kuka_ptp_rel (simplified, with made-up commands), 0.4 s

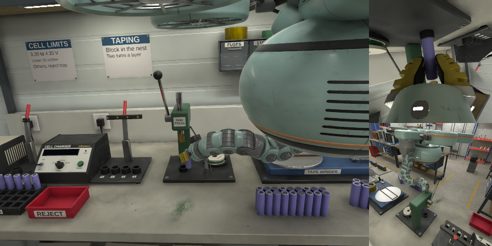R joints -105 -3 11 32 -28 -29 60, 342 362 1010, 56 63 -54, -75 66 0, 18. Torso joints 759. Camera -505 167 1410, 93 22 -29, 21 -98 -5

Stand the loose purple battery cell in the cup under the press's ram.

PTP_REL {A1 3.54, A2 1.29, A3 0.15, A4 -1.52, A5 2.52, A6 1.74, A7 -1.90}
GRIP(6.7)
